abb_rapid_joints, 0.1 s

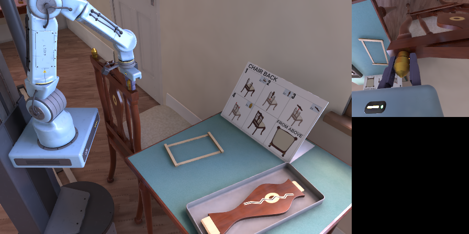R joints 16 10 47 130 -24 52 -14, 360 152 982, -1 0 -100, -63 78 0, 28. Torso joints 474. Base. Camera 572 -908 1645, -1 78 -62, 100 1 0
MoveAbsJ [16.0,9.9,47.4,129.5,-24.1,52.3,-14.2], vmax, fine, tool0;
g_MoveTo 28.1;
Set_torso [473.6];
Set_base [0.0,0.0,0.0];

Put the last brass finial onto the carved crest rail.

MoveAbsJ [10.6,10.4,41.8,128.6,-24.0,52.2,10.9], vmax, fine, tool0;
g_MoveTo 0.0;
Set_base [0.0,0.1,0.0];
